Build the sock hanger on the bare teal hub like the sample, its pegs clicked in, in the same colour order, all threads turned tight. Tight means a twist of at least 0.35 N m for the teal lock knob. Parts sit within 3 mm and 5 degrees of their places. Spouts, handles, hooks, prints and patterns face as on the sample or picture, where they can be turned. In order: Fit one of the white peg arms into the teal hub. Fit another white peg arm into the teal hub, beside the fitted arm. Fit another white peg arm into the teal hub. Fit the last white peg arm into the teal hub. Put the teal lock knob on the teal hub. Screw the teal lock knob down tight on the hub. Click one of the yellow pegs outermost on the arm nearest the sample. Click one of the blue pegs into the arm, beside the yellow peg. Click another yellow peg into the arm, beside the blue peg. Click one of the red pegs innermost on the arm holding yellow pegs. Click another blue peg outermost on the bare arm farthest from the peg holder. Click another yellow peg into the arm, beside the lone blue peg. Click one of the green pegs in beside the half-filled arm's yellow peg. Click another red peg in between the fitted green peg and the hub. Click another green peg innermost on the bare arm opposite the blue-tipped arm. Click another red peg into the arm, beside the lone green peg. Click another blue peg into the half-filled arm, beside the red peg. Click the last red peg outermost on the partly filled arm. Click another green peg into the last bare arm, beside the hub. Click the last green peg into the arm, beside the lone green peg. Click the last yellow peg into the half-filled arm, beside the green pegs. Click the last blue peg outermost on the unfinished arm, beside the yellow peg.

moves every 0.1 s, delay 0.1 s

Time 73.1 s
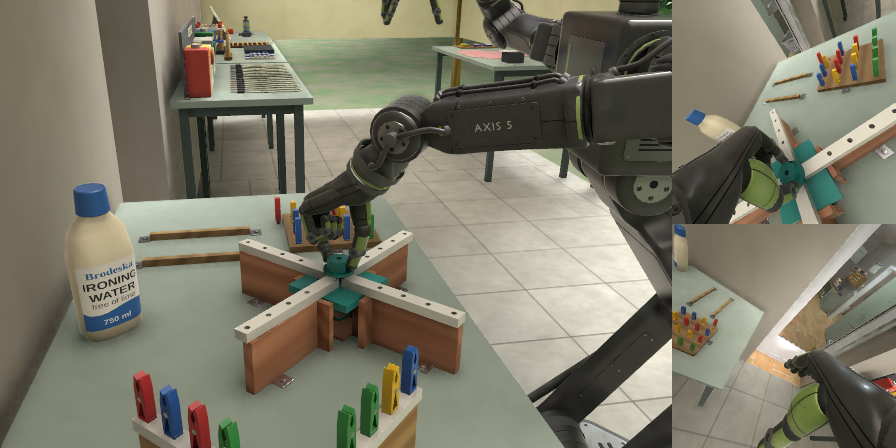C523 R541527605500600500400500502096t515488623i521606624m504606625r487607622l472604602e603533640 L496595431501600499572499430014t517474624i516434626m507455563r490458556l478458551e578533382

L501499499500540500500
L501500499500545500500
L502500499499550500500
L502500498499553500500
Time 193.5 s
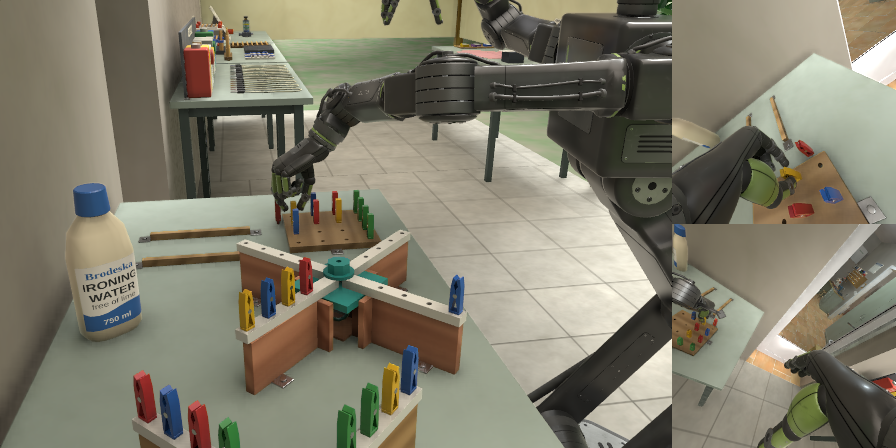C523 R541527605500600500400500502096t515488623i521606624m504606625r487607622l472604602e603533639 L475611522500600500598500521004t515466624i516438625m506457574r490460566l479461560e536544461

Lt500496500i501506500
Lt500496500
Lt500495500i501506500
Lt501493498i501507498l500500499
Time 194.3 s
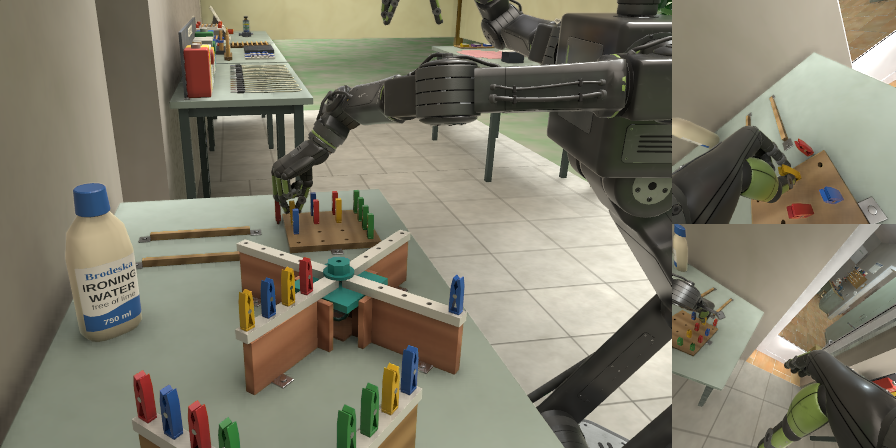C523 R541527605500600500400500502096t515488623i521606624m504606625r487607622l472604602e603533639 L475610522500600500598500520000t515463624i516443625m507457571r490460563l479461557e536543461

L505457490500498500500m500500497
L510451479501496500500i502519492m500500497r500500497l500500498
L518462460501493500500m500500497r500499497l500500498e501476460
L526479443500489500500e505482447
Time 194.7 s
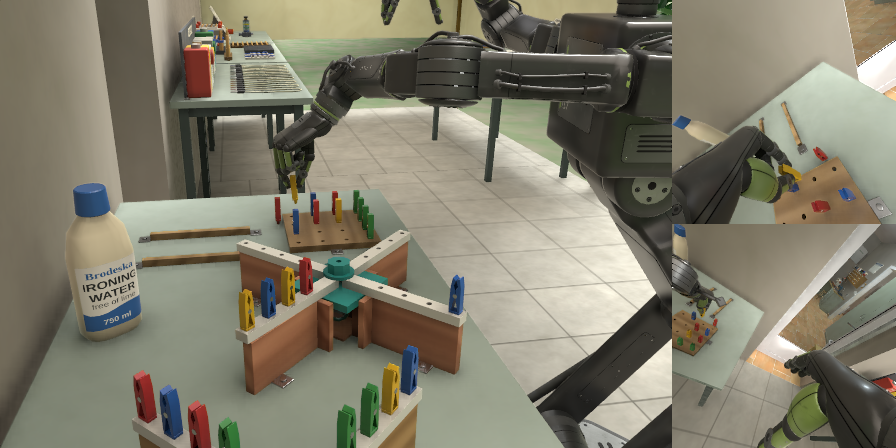C523 R541527605500600500400500502096t515488623i521606624m504606625r487607622l472604602e603533639 L477592516500600500597500525000t515463624i518443626m507457568r490460560l479461554e536533449

L529489435500487500500t503481493m500500497r500499498l500499498e509486445
L529491435500487499500e513490447
L530490437500487499500e517492449
L530490436500486499500t504481493m500499498r500499499l500499499e521493450
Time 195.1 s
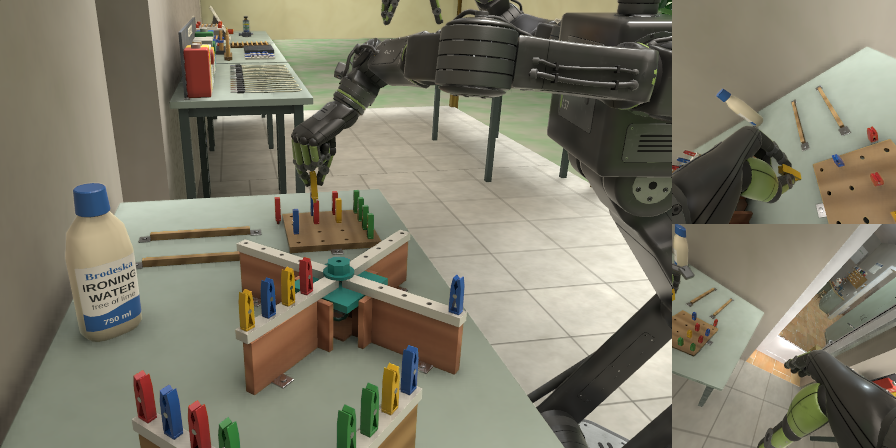C523 R541527604500600500400500502096t515488623i521606624m504606625r487607622l472604602e603533640 L489587489499600500591500542000t515462624i518443626m507457565r490459557l478460552e541527424

L529491436499486499500e525496450
L529491435499487499500e529498452
L530491435500487499500t504481493m500499499r500499499l500499499e534497454
L530490434500486499500
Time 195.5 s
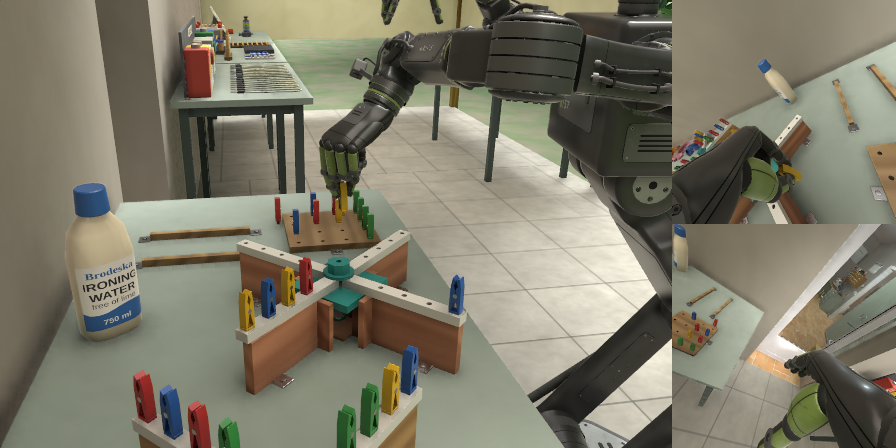C523 R541527605500600500400500502096t515488623i521606624m504606625r487607622l472604602e603533640 L501582461499600500580500559000t515463624i518443626m507456563r490458557l478459551e554526402

L529491435500487499500
L529491436500487499500
L530490435499486499500
L529492438499487500500e551507470
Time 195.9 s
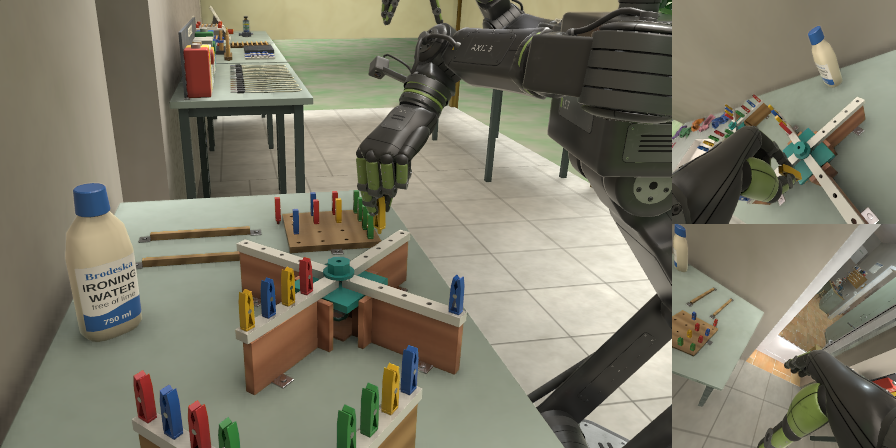C523 R541527605500600500400500502096t515488623i521606624m504606625r487607622l472604602e603533640 L514578433500600501567500574000t515463624i518443626m507455562r490457556l478458551e575529384

L525505446499491500500
L520518457500494500500
L512527475
L504527491t505481493
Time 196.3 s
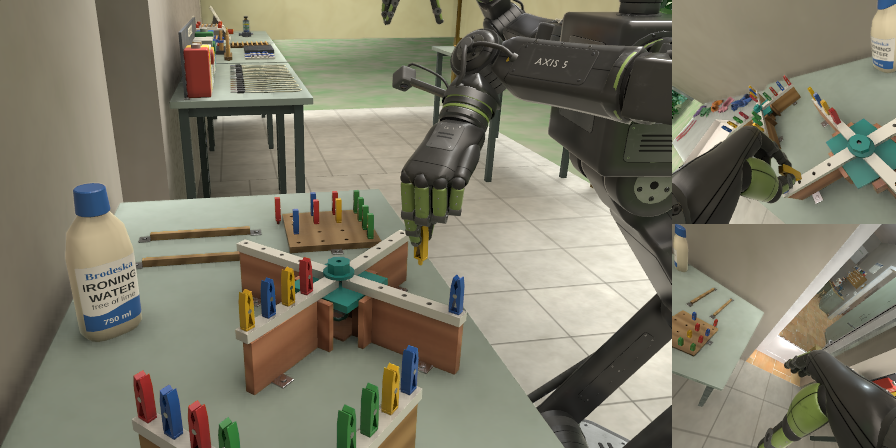C523 R541527604500600500400500502096t515488623i521606624m504606625r487607622l472604602e603533640 L523582411500600501557500582000t515463624i518443626m507455562r490457556l478458551e592534376

L500517499
L500505501
hold
hold
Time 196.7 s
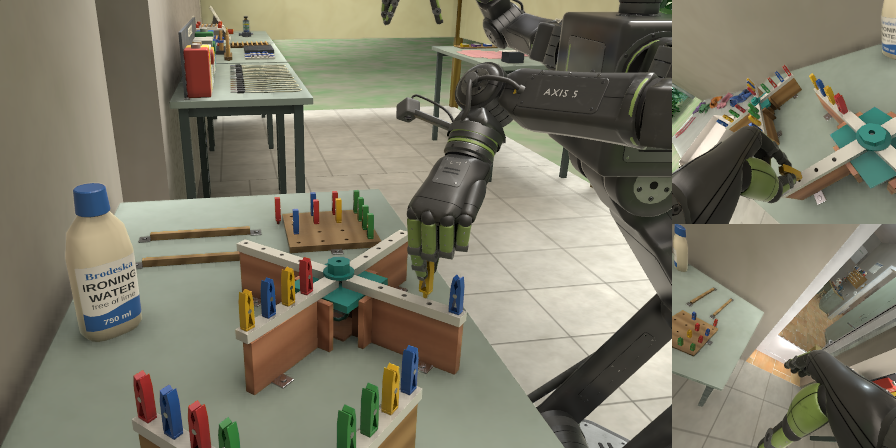C523 R541527604500600500400500502096t515488623i521606624m504606625r487607622l472604602e603533640 L523589411500600500557500582000t517463624i518443626m507455562r490457556l478458551e592535376

hold
hold
hold
L501499501
hold
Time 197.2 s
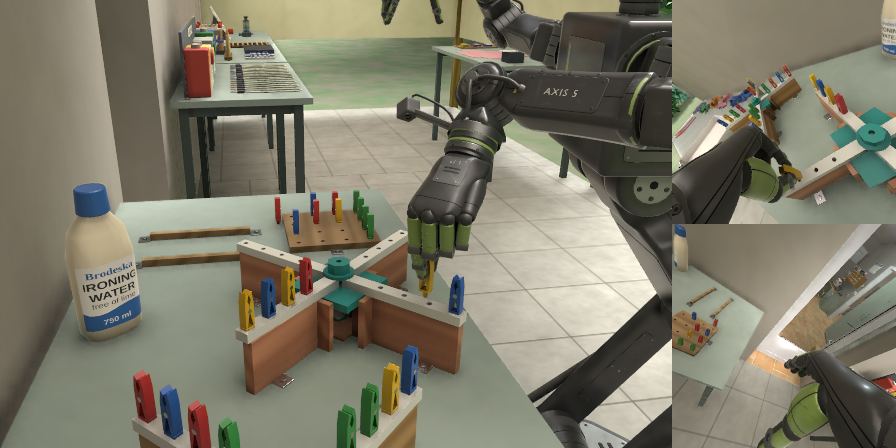C523 R541527604500600500400500502096t515488623i521606624m504606625r487607622l472604602e603533640 L524589411500600500557500582000t517463624i518443626m507455562r490457556l478458551e592535376

hold
hold
L502500500496499500500
L504501501492498500500
L504501501
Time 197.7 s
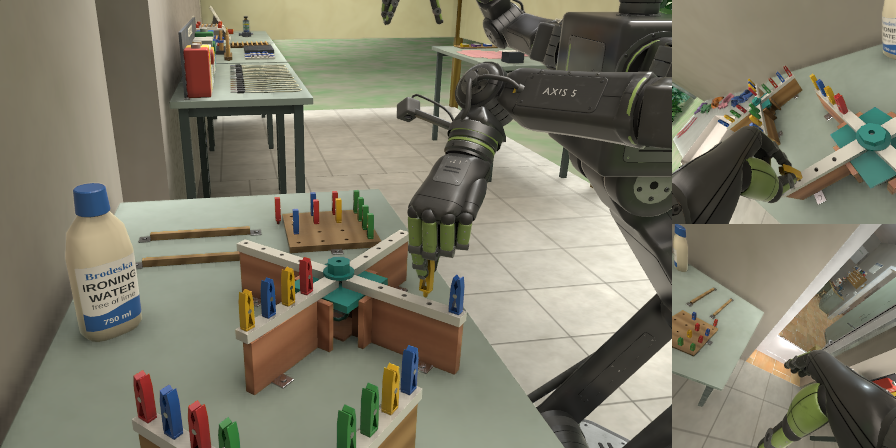C523 R541527604500600500400500502096t515488623i521606624m504606625r487607622l472604602e603533640 L524589411500600496556503583000t517463624i518443626m507455562r490457556l478458551e589535377

L502502499
L502503497
L502504497
L501505498
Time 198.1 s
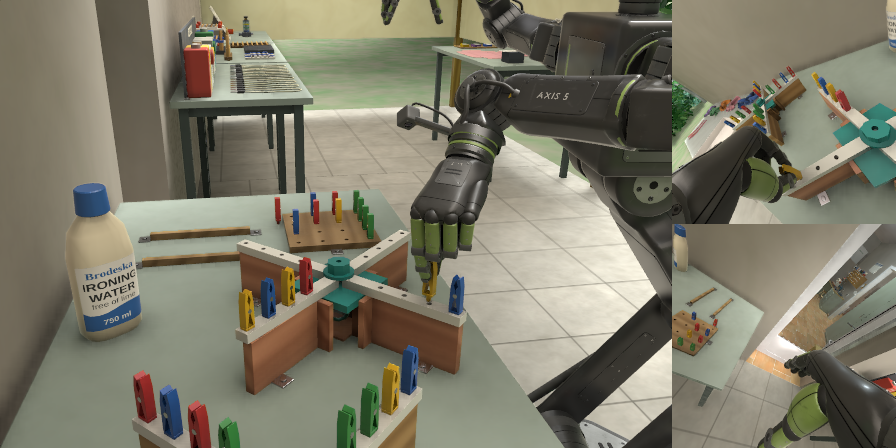C523 R541527605500600500400500502096t515488623i521606624m504606625r487607622l472604602e603533640 L525590410500600493556506583000t517463624i518443626m507455562r490457556l478458551e589535377

L501505500
L501504500
hold
hold
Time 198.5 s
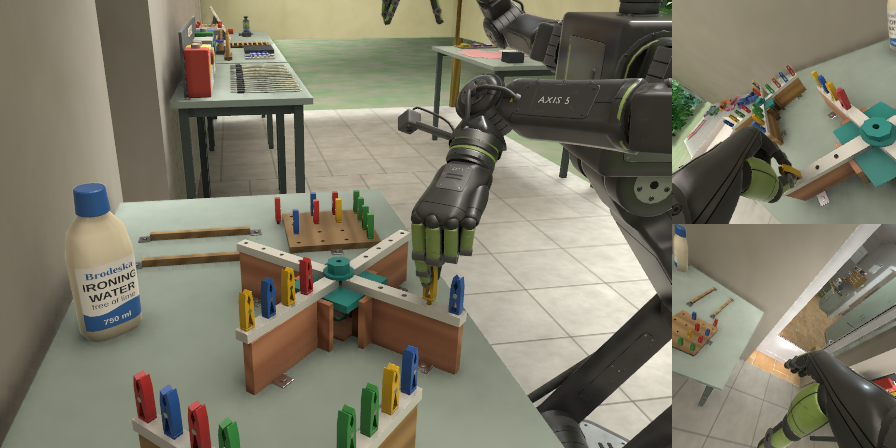C523 R541527605500600500400500502096t515488623i521606624m504606625r487607622l472604602e603533640 L525591410499600493556506583000t517463624i518443626m507455562r490457556l478458551e589536377

L502506499
L502509499
L502511499
L503513499
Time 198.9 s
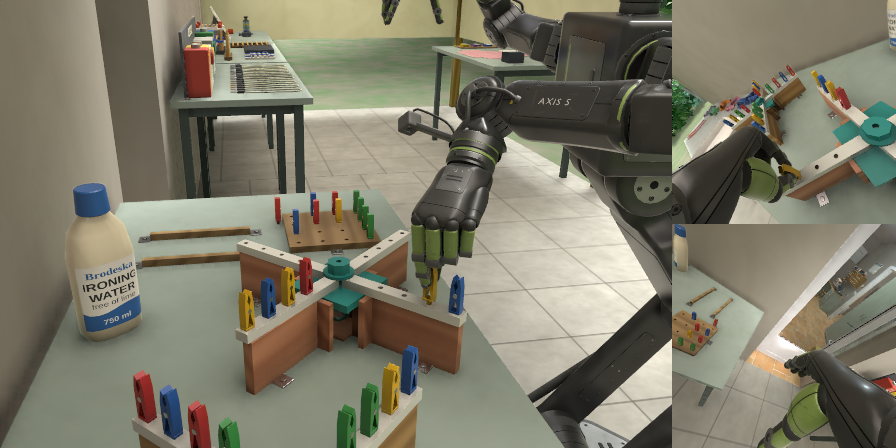C523 R541527605500600500400500502096t515488623i521606624m504606625r487607622l472604602e603533640 L525592410499600493556507583000t517463624i518443626m507455562r490457556l478458551e590536377

L503515499
L503516498500500498500t500481493
L502513499
hold
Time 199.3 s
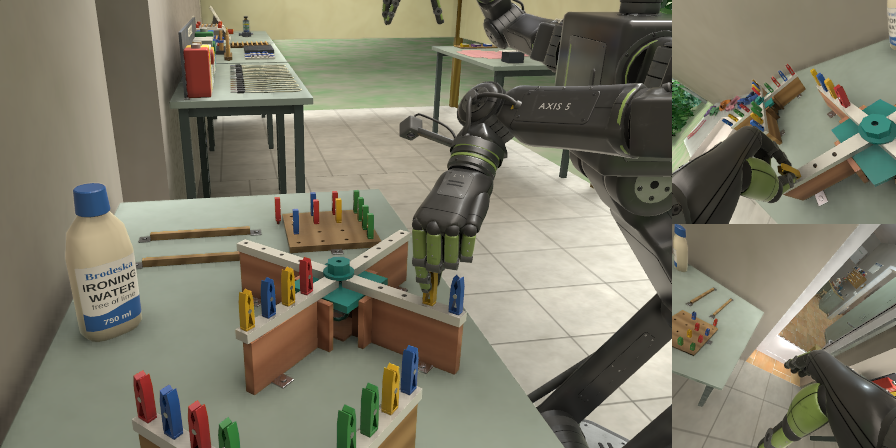C523 R541527605500600500400500502096t515488623i521606624m504606625r487607622l472604602e603533640 L525593410498600492555508583000t516461624i518442626m507455562r490457556l478458551e589537377

hold
L501505498t501487495i501516494
L500498498t500496499i500506499
L500496498t500501500i500499500
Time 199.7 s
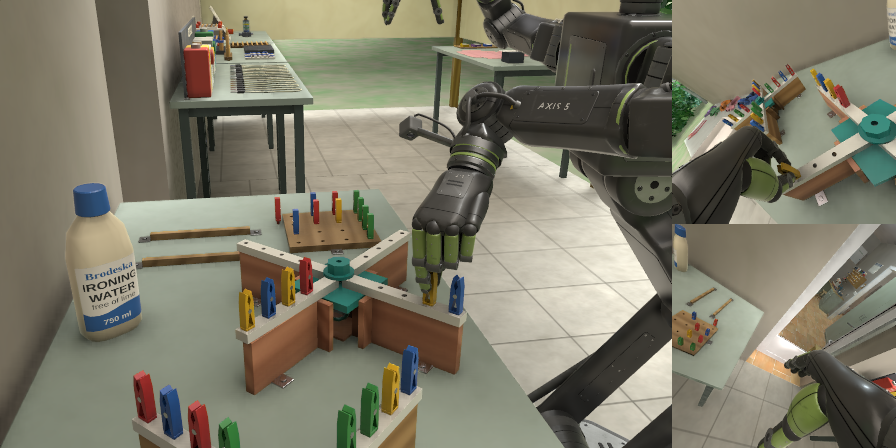C523 R541527605500600500400500502096t515488623i521606624m504606625r487607622l472604602e603533640 L525593410499600492556507583000t516462624i517441626m507455562r490457556l478458551e589536377

L501492499t500502500i501497500
L501478502t500504499i500495499
L500464508t500507500i499494500m500501505r500500503l501502503e495488502
L497468528501505500500t499506500i498496500m500502507r500501504l500501503e481482509
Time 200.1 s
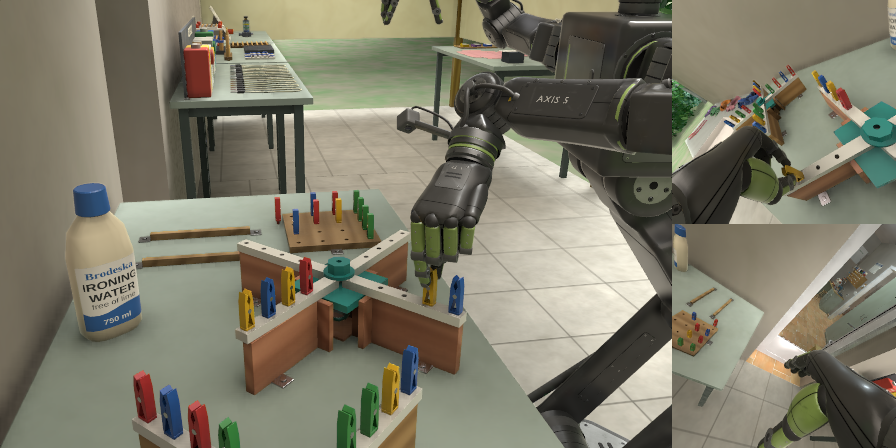C523 R541527604500600500400500502096t515488623i521606624m504606625r487607622l472604602e604533640 L525586411500600493556506583005t516466624i517437625m507455562r490457556l478458551e588534377

L494481548501511500500i498499500m500501508r500502507l501502506
L492495558501514500500m500501504r500501504l500501504
L490505562501516500500m500501503r500500503l500500503
L491512562502517499500m500500502r500500502l500500502
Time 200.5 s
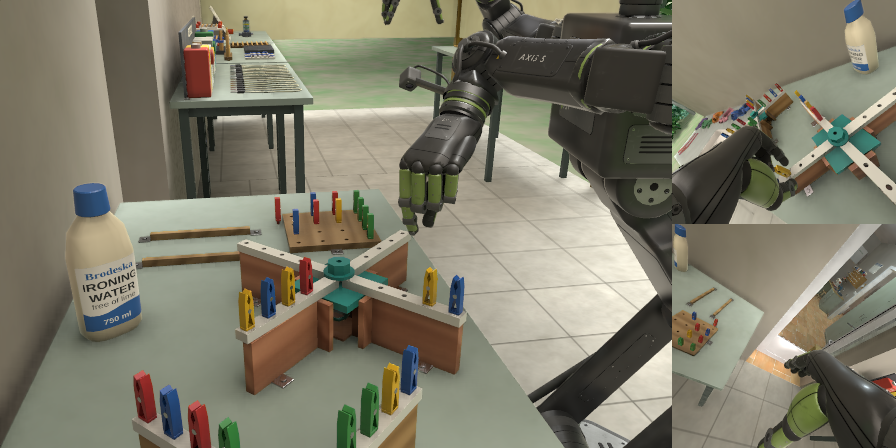C523 R541527604500600500400500502096t515488623i521606624m504606625r487607622l472604602e603533639 L522580428499600494566505575010t515470624i515435626m507457570r490459562l478460556e577529383

L492514563502517499500m500500502e457497532
L492514561502517500500m500500502r500500502e460498536
L492513560502516500500m500499502r500500502l501500501e463501539
L493513560502516499500e466504541
